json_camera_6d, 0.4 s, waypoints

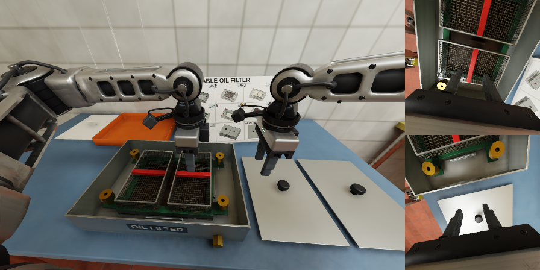R 163 76 367, 0 81 58, 6 -58 81, 46. L -29 69 376, 1 81 58, 6 -58 81, 46. Base. Head 19 36. Camera 406, 0 -81 -58
{"right": {"position": [0.163, 0.076, 0.367], "rotation": [-0.998, -0.032, 0.046, 0.056, -0.581, 0.812], "gripper": 0.046}, "left": {"position": [-0.029, 0.069, 0.376], "rotation": [-0.998, -0.032, 0.054, 0.063, -0.584, 0.809], "gripper": 0.046}, "base": [0.000, 0.000, 0.000], "head": [0.331, 0.620]}

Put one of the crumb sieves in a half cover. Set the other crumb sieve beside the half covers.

{"right": {"position": [0.000, 0.066, 0.369], "rotation": [-0.998, -0.038, 0.052, 0.064, -0.587, 0.807], "gripper": 0.046}, "left": {"position": [-0.176, 0.060, 0.377], "rotation": [-0.998, -0.037, 0.050, 0.062, -0.580, 0.812], "gripper": 0.046}, "base": [0.000, 0.000, 0.000], "head": [0.330, 0.620]}
